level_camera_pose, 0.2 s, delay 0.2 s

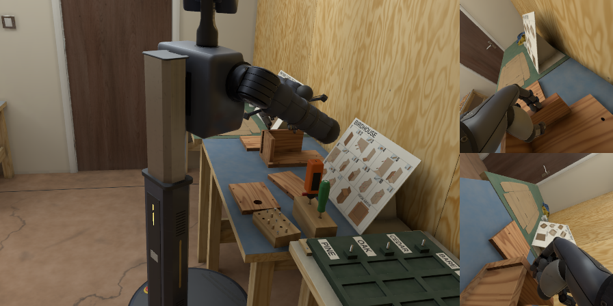R 212 581 1699, 39 87 30, -29 -19 94, 0, tips 21 44 80, 18 45 123, 6 44 74, -10 40 66, -23 38 59. L 320 581 1700, 2 100 5, 23 4 -97, 29, tips 15 -24 124, 23 -68 125, 6 -68 125, -10 -40 66, -22 -39 59. Base. Camera 723, 2 39 92, 100 -6 0
R553645675539587530471481594000t500500500i500500500m500500500r500500500l500500500 L580645675502600505523504403029t500500500i500500500m500500500r500500500l500500500 B500500500

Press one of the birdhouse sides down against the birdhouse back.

R554647674538589525471486595000t501500501i501494497 L580646675501600500522500403035i502493501m499496503
